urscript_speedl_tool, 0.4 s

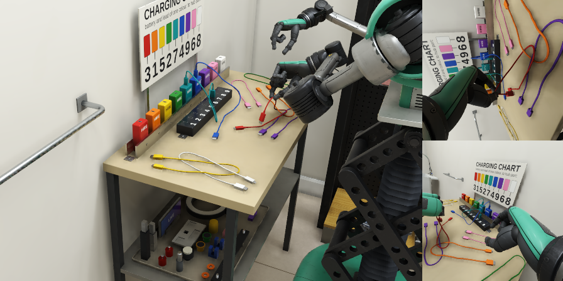R 261 582 1674, -31 78 -54, -90 -42 -9, 14, tips 15 27 124, 15 67 126, 6 44 74, -10 40 66, -22 39 60. L 220 645 1415, -58 64 -51, 66 0 -75, 0, tips 15 -39 123, 16 -55 124, 7 -45 63, -10 -42 57, -22 -41 52. Base. Camera 744, 2 50 87, 100 -4 0

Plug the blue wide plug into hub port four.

speedl(in_tool([0.000, 0.000, 0.000, 0.00, 0.00, 0.00]), a=5) # right
rq_move(218) # right
set_thumb([0.000, 0.000, 0.000]) # right
set_index([0.000, 0.000, 0.000]) # right
set_middle([0.000, 0.000, 0.000]) # right
set_ring([0.000, 0.000, 0.000]) # right
set_little([0.000, 0.000, 0.000]) # right
speedl(in_tool([0.000, 0.000, 0.000, 0.00, 0.00, 0.00]), a=5) # left
rq_move(255) # left
set_thumb([0.000, 0.000, 0.000]) # left
set_index([0.000, 0.000, 0.000]) # left
set_middle([0.000, 0.000, 0.000]) # left
set_ring([0.000, 0.000, 0.000]) # left
set_little([0.000, 0.000, 0.000]) # left
set_base([0.000, 0.000, 0.000])
